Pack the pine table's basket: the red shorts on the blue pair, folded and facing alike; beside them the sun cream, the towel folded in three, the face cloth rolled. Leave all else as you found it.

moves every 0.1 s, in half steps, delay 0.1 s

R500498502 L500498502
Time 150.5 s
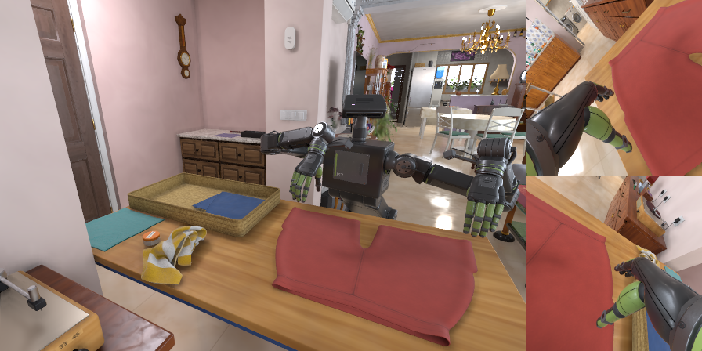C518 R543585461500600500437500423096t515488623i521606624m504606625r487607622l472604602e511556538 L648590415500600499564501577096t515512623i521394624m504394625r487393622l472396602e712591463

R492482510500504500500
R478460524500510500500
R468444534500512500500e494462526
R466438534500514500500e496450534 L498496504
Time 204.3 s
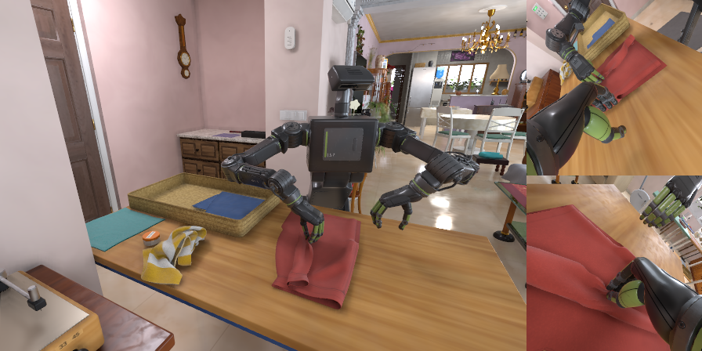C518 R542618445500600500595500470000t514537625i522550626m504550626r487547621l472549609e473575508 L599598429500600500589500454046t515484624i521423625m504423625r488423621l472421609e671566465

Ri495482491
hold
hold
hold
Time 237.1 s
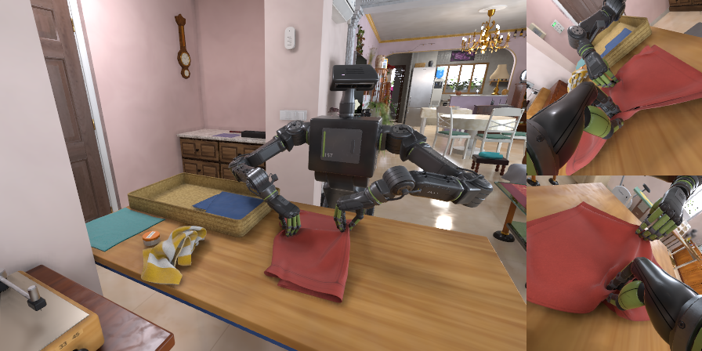C518 R526619457508600496589491455003t515533625i521549625m504553625r487547621l473550610e477584538 L566603436486599507588515454000t517469623i521454624m505454625r488453622l472451610e663575439

Rt501511497i500496499m500499499
R498506504t502523492i499491496m501496497l500499500
Rt504534486i498485493m501493496
Rt504535484i497483491m501492496
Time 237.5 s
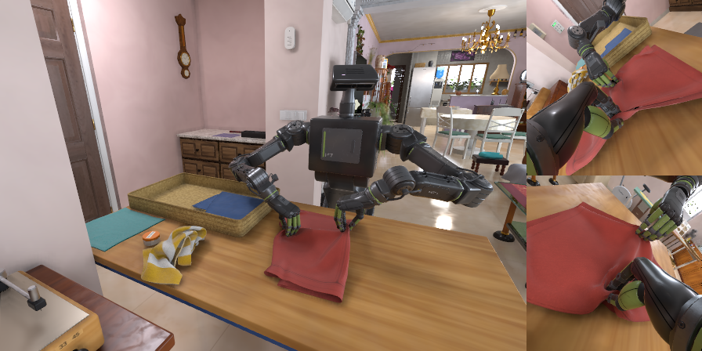C518 R526620457508600496589491455001t515534625i522548625m504551625r487547621l473549610e477584538 L566603436486599507588515454000t517469623i521454624m505454625r488453622l472451610e663575439

Ri497482491
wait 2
R498494504500502498500
R498482504
R498474502498500498500
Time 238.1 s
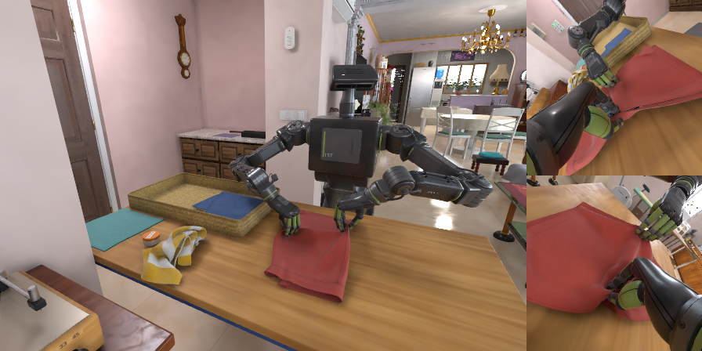C518 R526619457509600496588491454000t514536625i521549625m505551625r487547621l473549610e476584538 L566603436486599507588515454000t517469623i521454624m505454625r488453622l472451610e663575439

R498470502498500496500
R500472504
R500472502498500498500
R500472502498500498500
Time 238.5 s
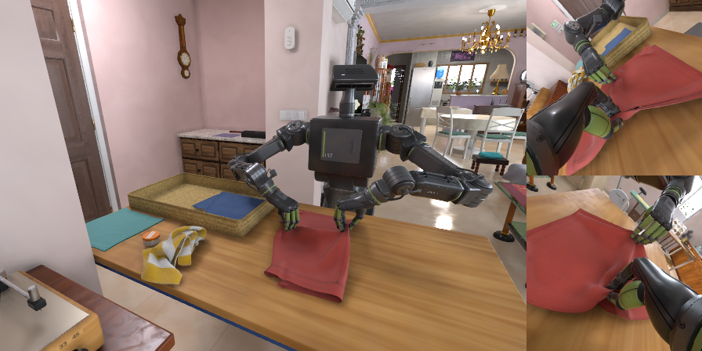C518 R525614458511599495588488454000t514536625i521549625m505551625r487547621l473549610e476582539 L566603436486599507588515454000t517469623i521454624m505454625r488453622l472451610e663575439

R498472502498500496500
R498472502
R498472502498500498500
R500472504
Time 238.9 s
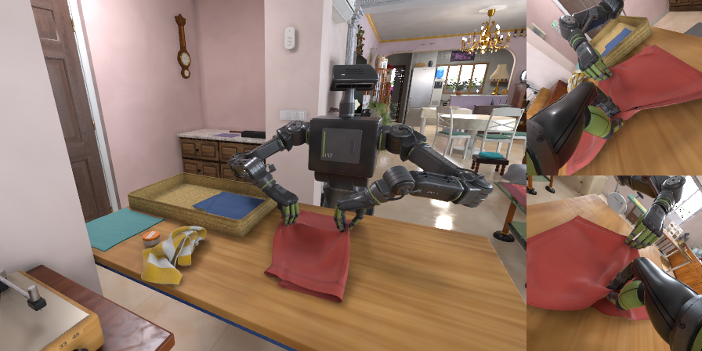C518 R525608458513599494588486454000t514536624i521549625m505551625r487547621l473549610e475580539 L566603436486599507588515454000t517469623i521454624m505454625r488453622l472451610e663575439

R500474504498500498500
R500482502
hold
hold
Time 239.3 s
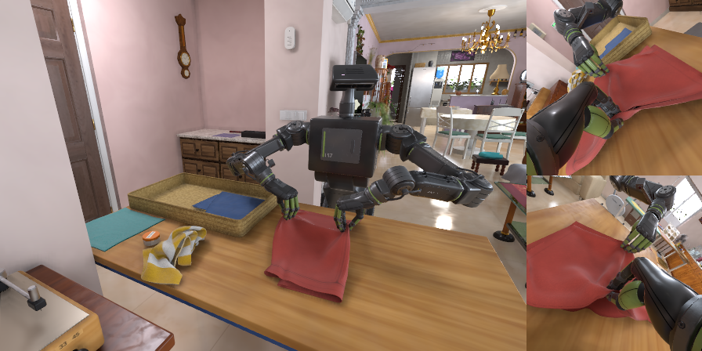C518 R525603458514599492588484454000t514536624i521549625m505551625r487547621l473549610e474579539 L566603436486599507588515454000t517469623i521454624m505454625r488453622l472451610e663575439

hold
R506510498502500504500
R514520494504500508500
R516522494506500510500
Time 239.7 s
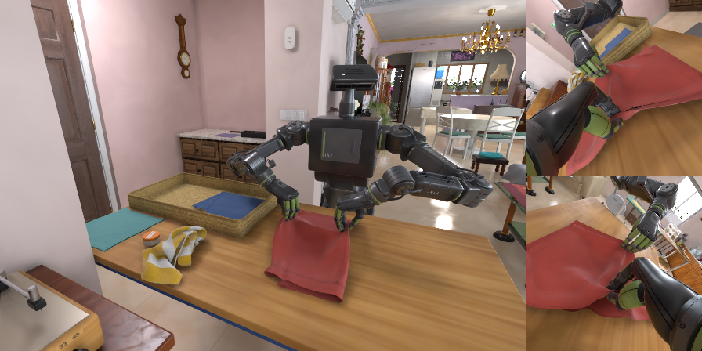C518 R526605457512599494588486454000t514536624i521549625m505551625r487547621l473549610e474579538 L566603436486599507588515454000t517469623i521454624m505454625r488453622l472451610e663575439

R516520494506500510500
R516522494504500508500
R518522494504500508500
R516524494504500510500
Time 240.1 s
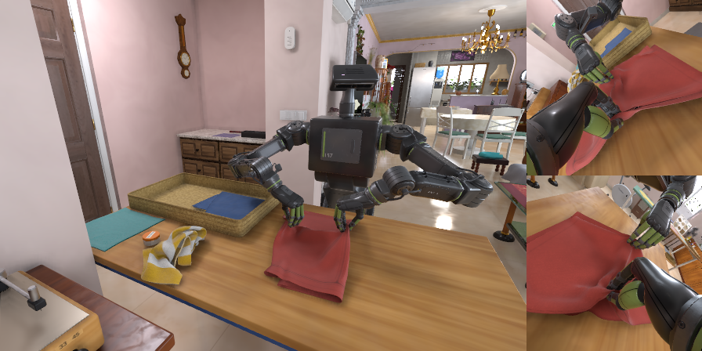C518 R529610456506600498588494454000t514536624i521549625m505551625r487547621l473549610e476580534 L566603436486599507588515454000t517469623i521454624m505454625r488453622l472451610e663575439

R516520494504500510500
R510512498
R504502500
hold
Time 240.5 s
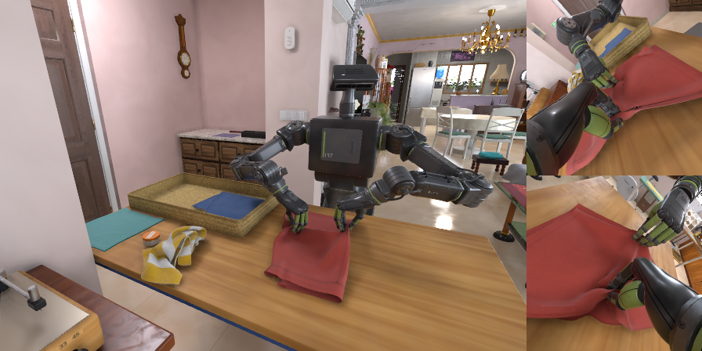C518 R531614454500600500589500454000t514536624i521549625m505551625r487547621l473549610e478581530 L566603436486599507588515454000t517469623i521454624m505454625r488453622l472451610e663575439

hold
R500498502t504529487i498484493m500494497r500502501l499502500
R498498502t502513494i500501499m499504499r500508501l497510501
R496498504t501495500i500513501m500511500r500518501l498518501
Rt501488500i500518500m500516500r500519500l500521500
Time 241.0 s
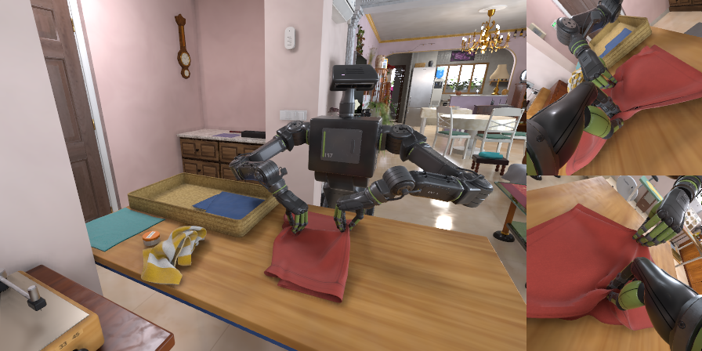C518 R531614455500600500589500454000t514537624i521550626m504554624r487552622l471554610e478581530 L566603436486599507588515454000t517469623i521454624m505454625r488453622l472451610e663575439

R498498504t502484501i499519498m500515501r500514500l502514499
R498496504t500490501i500512499m500509501r500507499l502506499
R498496504t500497500i500505500l501502499
R498496504500502500500i500500501
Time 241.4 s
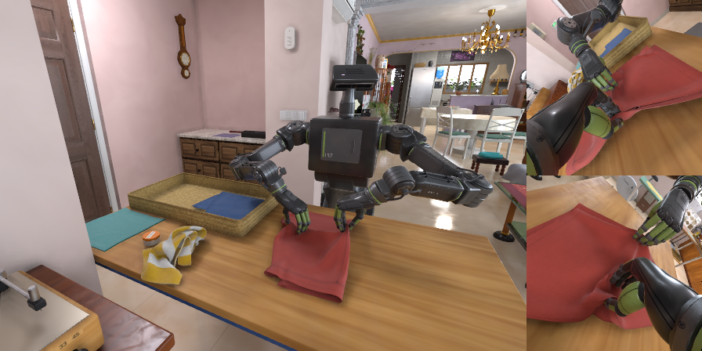C518 R530614455500600500589500454031t515523624i521570625m504570625r487569622l473571610e478581531 L566603436486599507588515454000t517469623i521454624m505454625r488453622l472451610e663575439

R496486504500506500500
R494476504500512500500m500499500
R492470506498516502500
R492470506498516502500
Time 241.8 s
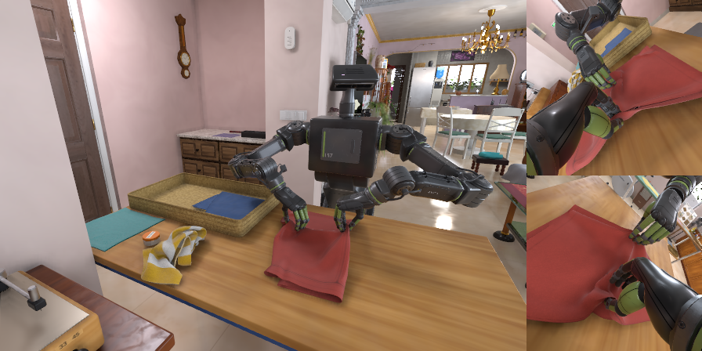C518 R529611456500600500586500448030t515524624i521569626m504569625r487569621l473572609e477580532 L566603436486599507588515454000t517469623i521454624m505454625r488453622l472451610e663575439

R492468506500516500500
R492472506500516500500
R494482504500524500500
R496494504500532500500e490492516
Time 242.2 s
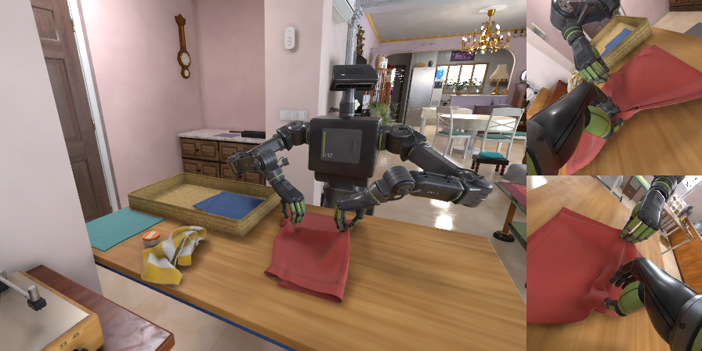C518 R527605457500600500578500438030t515524624i521569626m504569625r487569621l473572609e475577534 L566603436486599507588515454000t517469623i521454624m505454625r488453622l472451610e663575439

R496500504500536500500
R496500504500536500500
R496500506500536500500
R496500504500536500500
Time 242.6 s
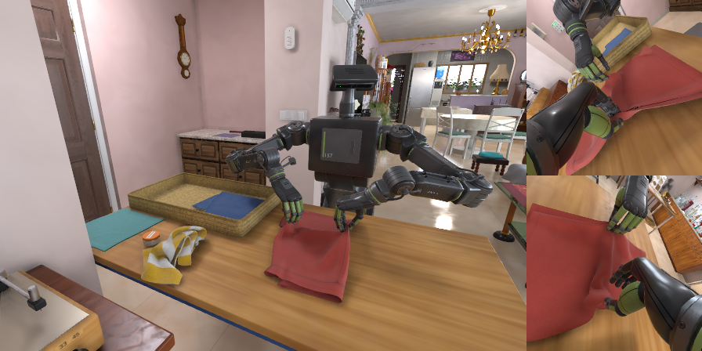C518 R526605457500600500559500419030t515524624i521569626m504569625r487569621l473572609e473576538 L566603436486599507588515454000t517469623i521454624m505454625r488453622l472451610e663575439

R496498504500538500500
R496498504500538500500
R496500504500536500500
R496500504500536500500
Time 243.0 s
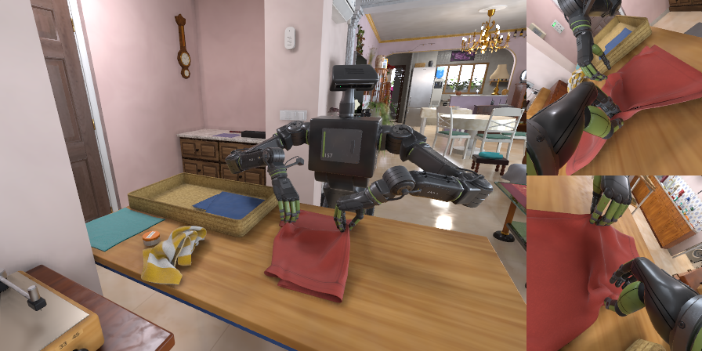C518 R525605458500600500533500406030t515524624i521569626m504569625r487569621l473572609e473577540 L566603436486599507588515454000t517469623i521454624m505454625r488453622l472451610e663575439

R496500506500536500500
R496500506500536502500
R496498504500536502500
R498498504500536500500
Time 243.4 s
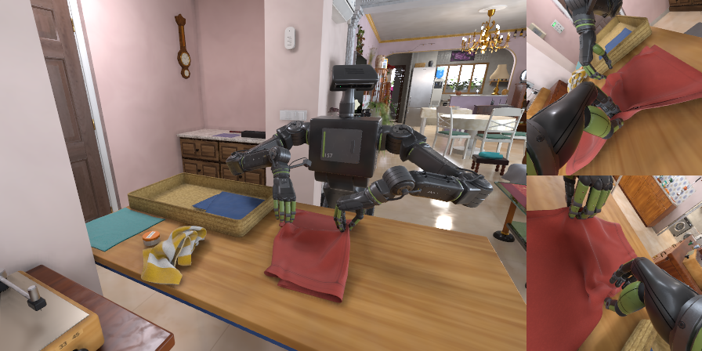C518 R524606458500600500507500400030t515524624i521569626m504569625r487569621l473572609e474579539 L566603436486599507588515454000t517469623i521454624m505454625r488453622l472451610e663575439

R496500504500538500500
R496500504500536502500
R496498504500536502500
R496498504500536500500
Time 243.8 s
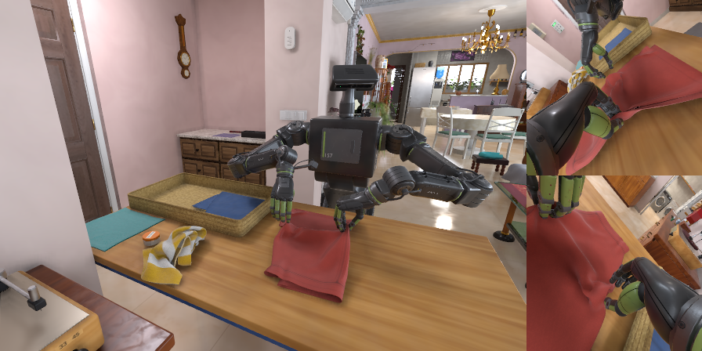C518 R523606459500600500479500402030t515524624i521569626m504569625r487569621l473572609e476581536 L566603436486599507588515454000t517469623i521454624m505454625r488453622l472451610e663575439

R496500504500536500500
R496500504500534500500
R498500504500522502500
hold
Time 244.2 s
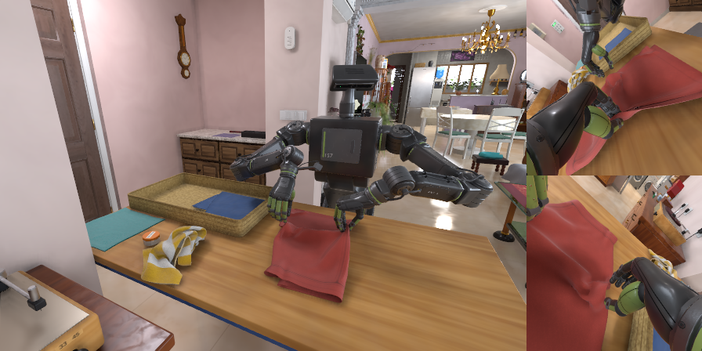C518 R522606459501600500454500411030t515524624i521569626m504569625r487569621l473572609e479583531 L566603436486599507588515454000t517469623i521454624m505454625r488453622l472451610e663575439

hold
hold
R500502502500498498500t500492500i500508500m500508500r500508500l500508500
R500506502498498496500
R500510502498500496500m500507500
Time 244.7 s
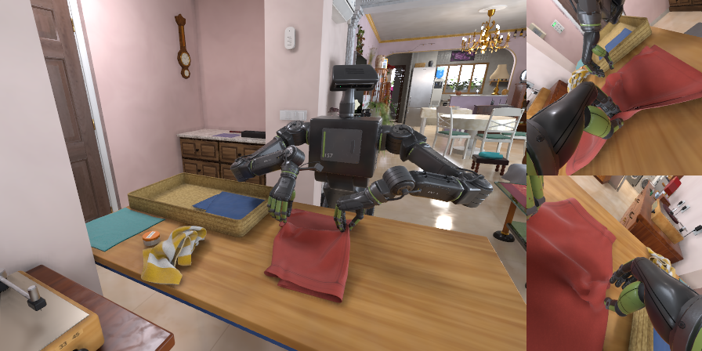C518 R522606459500600500454500411033t515523624i521571626m504570625r487571621l473574609e479583531 L566603436486599507588515454000t517469623i521454624m505454625r488453622l472451610e663575439

R502510502498500496500
R502510502496500496500
R500508502496498496500e494500514
R500508502498498496500e494498512
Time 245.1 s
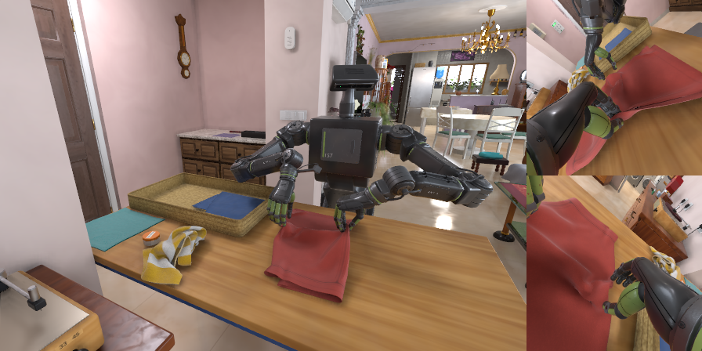C518 R522609459503600498454500411046t515516624i521577626m504577625r487577621l473580609e479585533 L566603436486599507588515454000t517469623i521454624m505454625r488453622l472451610e663575439

R500508502498500496500
hold
hold
hold
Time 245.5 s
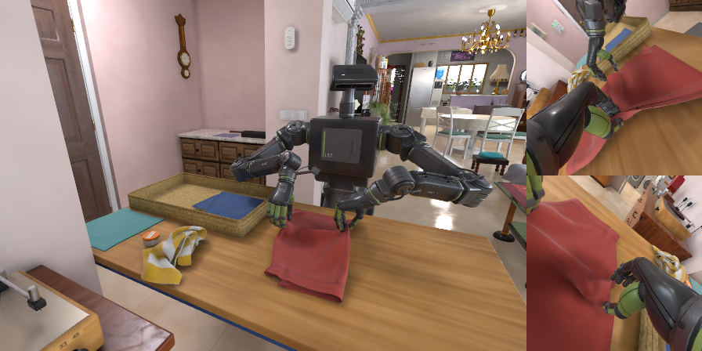C518 R522611459506600497454500411046t515516624i521577626m504577625r487577621l473580609e478585536 L566603436486599507588515454000t517469623i521454624m505454625r488453622l472451610e663575439

R500502500
R500506500
R502510502
R502510502
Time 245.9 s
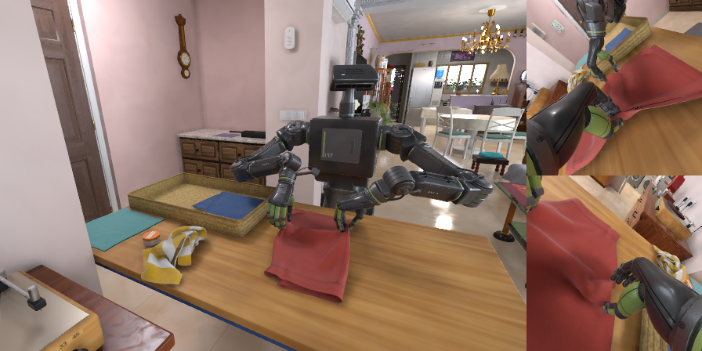C518 R522612459506600497454500411046t515516624i521577626m504577625r487577621l473580609e478586536 L566603436486599507588515454000t517469623i521454624m505454625r488453622l472451610e663575439

R502510502
R500510502
R500510502
R500510502
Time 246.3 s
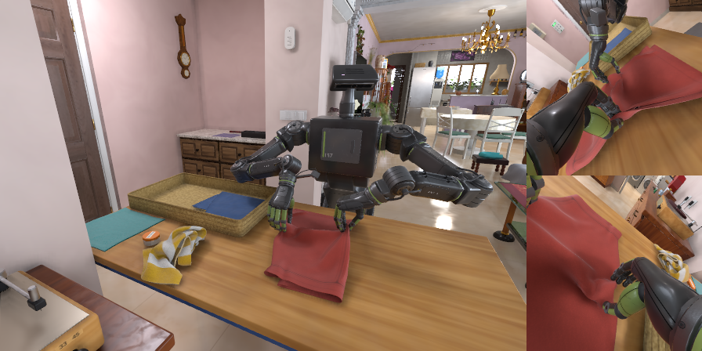C518 R522615459506600497454500411046t515516624i521577626m504577625r487577621l473580609e479587537 L566603436486599507588515454000t517469623i521454624m505454625r488453622l472451610e663575439

R500510502
R500510502498500500500
R500508500
R500508502
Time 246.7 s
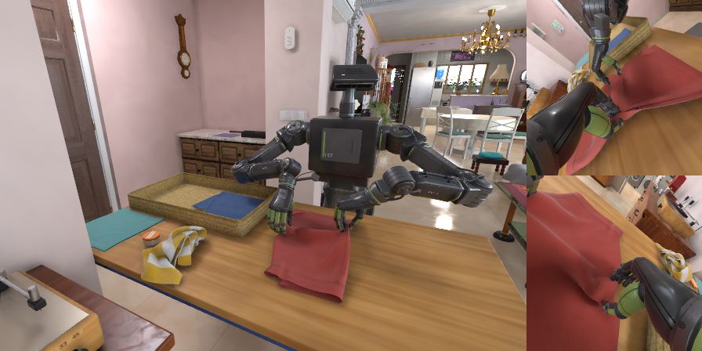C518 R522617459506600496454499411046t515516624i521577626m504577625r487577621l473580609e479588538 L566603436486599507588515454000t517469623i521454624m505454625r488453622l472451610e663575439

R502510502
R502512502500502500500
R502512502
R500510502
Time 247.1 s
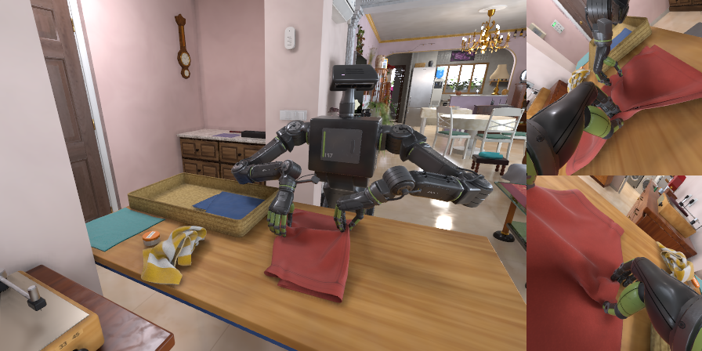C518 R522619459506600496454499411046t515516624i521577626m504577625r487577621l473580609e479589538 L566603436486599507588515454000t517469623i521454624m505454625r488453622l472451610e663575439

R500498502
hold
hold
Ri500500499
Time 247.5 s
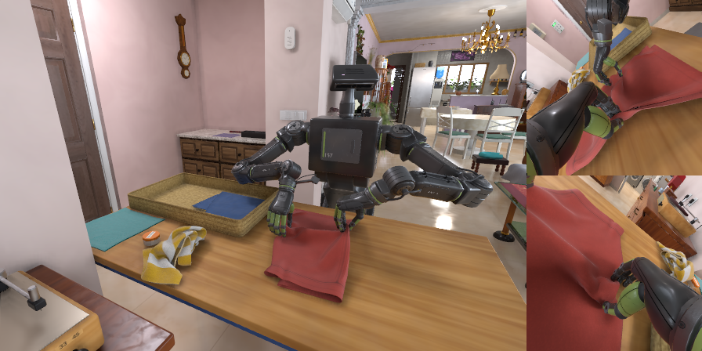C518 R522619459506600496454499411046t515516624i521577626m504577625r487577621l473580609e480589538 L566603436486599507588515454000t517469623i521454624m505454625r488453622l472451610e663575439

R502498502
Rm500501500
Rt500500501i500501500
hold
R502502502
R502504502
R500506502
Ri500500501
R500508502
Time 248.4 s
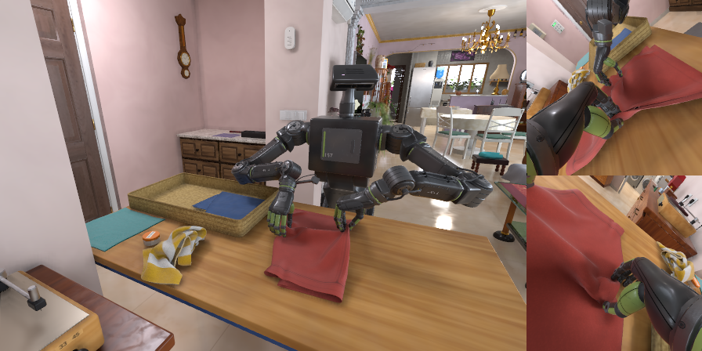C518 R522619459506600496454499411046t515517625i521578625m504578625r487577621l473580609e480589538 L566603436486599507588515454000t517469623i521454624m505454625r488453622l472451610e663575439

Rt501499500
Rt501500499
Rm500500501
hold
Rt501500500
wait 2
R502506504t501505500i500494499m500495500r500495500l500495500
hold
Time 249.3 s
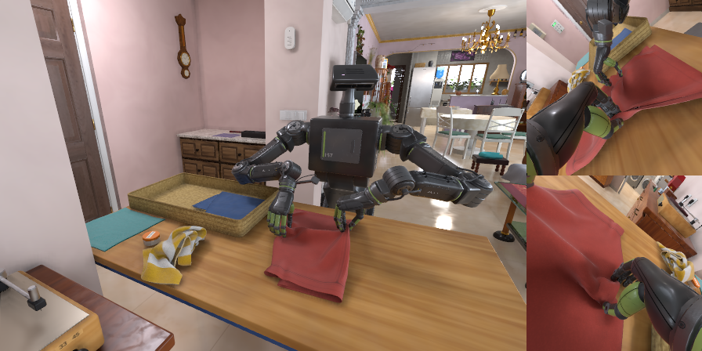C518 R522620459506600495454499411046t515516624i521577626m504577625r487577621l473580609e480589538 L566603436486599507588515454000t517469623i521454624m505454625r488453622l472451610e663575439

R502508504i500494500m500495500l500495500
R502508506t500504500i500496500m500495500r500495500l500495500
R504508508t500504500i500496500m500495500l500495500
R504508508500500500500t500504500i500494500m500495500r500496500l500495500
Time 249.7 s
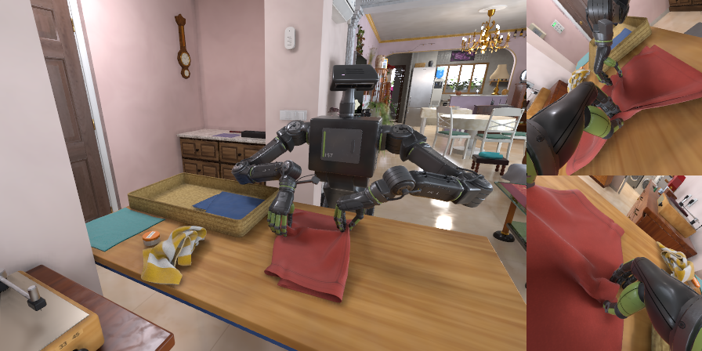C518 R522620459506600495454499411038t515518624i521572626m504571625r487571621l473573609e480589539 L566603436486599507588515454000t517469623i521454624m505454625r488453622l472451610e663575439

Rt500499500m500495500r500496500l500495500
R502508506i500495500m500495500r500496500l500495500
R502508506500500500500i500493500m500495500r500496500l500495500
R502508508m500495500r500496500l500495500
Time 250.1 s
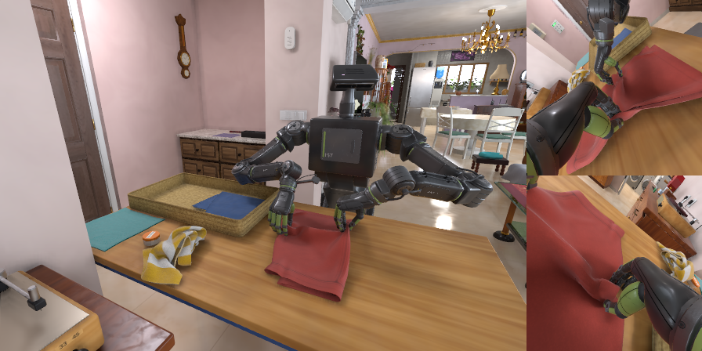C518 R523620459506600495454498411032t514519624i521567626m504567625r487566621l473566609e480590539 L566603436486599507588515454000t517469623i521454624m505454625r488453622l472451610e663575439

R502508508500500502500i500493500m500494500r500496500l500495500
R504510508i500492499m500494500r500496500l500495500
R504510510500500500500i500491499m500494500r500495500l500495500
R504510510500500500500i499491499m500494500r500495500l500495500
